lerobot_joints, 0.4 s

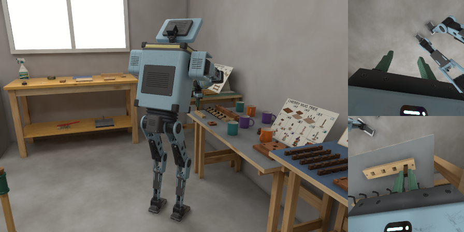R joints 88 7 -98 62 78 -73 -77, 528 -28 79, 0 0 -100, 71 71 0, 11. L joints 90 46 -106 140 60 -82 38, 257 170 147, 0 0 -100, -86 -51 0, 66. Torso joints 476. Base. Camera -1674 -901 706, 85 43 -29, 45 -89 0
{"right_j1.pos": 88.2, "right_j2.pos": 6.8, "right_j3.pos": -97.8, "right_j4.pos": 62.1, "right_j5.pos": 77.7, "right_j6.pos": -72.5, "right_j7.pos": -76.5, "right_grip.pos": 10, "left_j1.pos": 89.9, "left_j2.pos": 46.4, "left_j3.pos": -106.1, "left_j4.pos": 140.4, "left_j5.pos": 60.4, "left_j6.pos": -81.8, "left_j7.pos": 38.4, "left_grip.pos": 60, "t1.pos": 475.6, "forward.pos": 0.0, "left.pos": 0.0, "turn_left.pos": 0.0}

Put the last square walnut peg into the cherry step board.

{"right_j1.pos": 90.2, "right_j2.pos": 18.0, "right_j3.pos": -97.3, "right_j4.pos": 81.6, "right_j5.pos": 75.7, "right_j6.pos": -75.4, "right_j7.pos": -62.5, "right_grip.pos": 0, "left_j1.pos": 89.9, "left_j2.pos": 46.3, "left_j3.pos": -106.1, "left_j4.pos": 140.4, "left_j5.pos": 60.4, "left_j6.pos": -81.8, "left_j7.pos": 38.4, "left_grip.pos": 60, "t1.pos": 475.5, "forward.pos": 0.0, "left.pos": 0.0, "turn_left.pos": 0.0}
